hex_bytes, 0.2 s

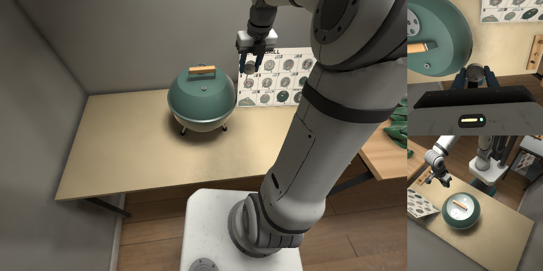R 160 382 532, 1 100 1, 99 -1 12, 42. Camera 1490, 0 84 55, 100 0 0

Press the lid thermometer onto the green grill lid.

7FF5A674B800800800B31
